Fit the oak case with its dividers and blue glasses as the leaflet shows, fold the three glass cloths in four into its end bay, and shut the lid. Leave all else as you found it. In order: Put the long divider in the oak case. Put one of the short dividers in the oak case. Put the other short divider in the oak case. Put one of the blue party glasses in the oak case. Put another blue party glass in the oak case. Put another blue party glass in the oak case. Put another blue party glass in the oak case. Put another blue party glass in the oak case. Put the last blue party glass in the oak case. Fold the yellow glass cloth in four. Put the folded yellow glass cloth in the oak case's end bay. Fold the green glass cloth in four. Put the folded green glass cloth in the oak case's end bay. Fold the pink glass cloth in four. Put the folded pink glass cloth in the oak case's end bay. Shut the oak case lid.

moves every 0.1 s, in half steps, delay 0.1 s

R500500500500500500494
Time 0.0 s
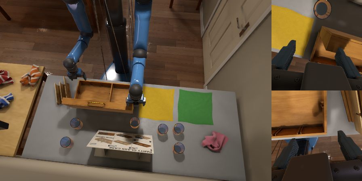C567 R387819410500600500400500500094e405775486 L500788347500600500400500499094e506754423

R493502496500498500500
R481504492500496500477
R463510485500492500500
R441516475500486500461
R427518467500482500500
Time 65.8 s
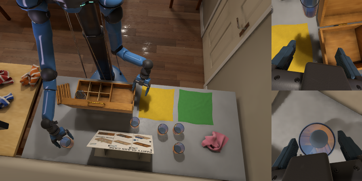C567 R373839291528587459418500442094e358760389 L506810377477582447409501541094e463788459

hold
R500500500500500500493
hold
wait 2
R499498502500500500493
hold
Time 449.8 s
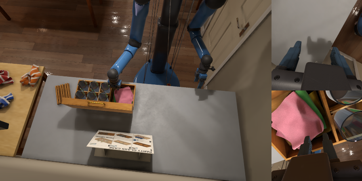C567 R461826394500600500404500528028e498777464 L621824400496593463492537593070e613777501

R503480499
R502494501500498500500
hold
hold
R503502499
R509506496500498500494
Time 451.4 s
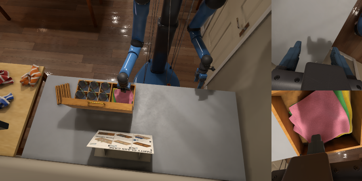C567 R479835389500600500402500518000e503778465 L621824399496593463492537593070e613777501

R513546498
R507548499
R504542500
R504534500
R503524499
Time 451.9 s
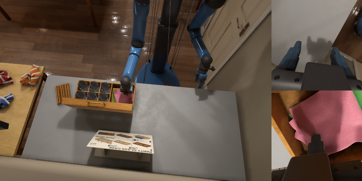C567 R482847388500600501401500517000e503778464 L621824399496593463492537593070e613777501

R503514499
hold
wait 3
R499502502
hold
hold
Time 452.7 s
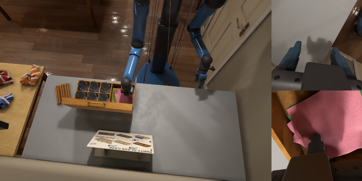C567 R483850388500600500401500517000e503778464 L621824400496593463492537593070e613777501

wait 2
R501502503
R501502507
R502500508
R501500507
R502500505
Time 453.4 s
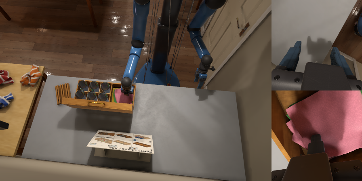C567 R483850390500600500401500517000e504778466 L621824399496593463492537593070e613777501

R502500508
R502502508
R502502508
R502500505
R501500507
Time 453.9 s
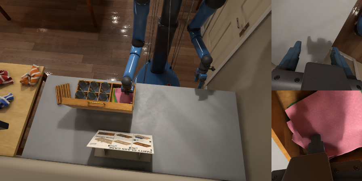C567 R483850392500600500401500517000e504779468 L621824399496593463492537593070e613777501

R501502507
R502502508
R502500508
R502502508
R502502508
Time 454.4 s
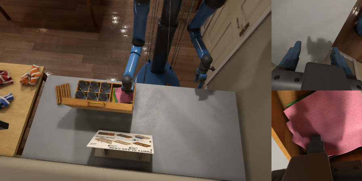C567 R484850393500600500401500517000e505779470 L621824399496593463492537593070e613777501

hold
hold
hold
hold
R497502496
R497502494
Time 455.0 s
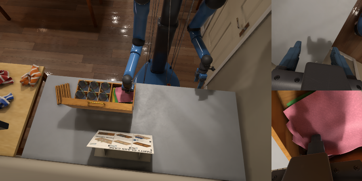C567 R484851394500600500401500517000e505779470 L621824399496593463492537593070e613777501

R497500494
R496500495
R496502495
R495502493
R495500493
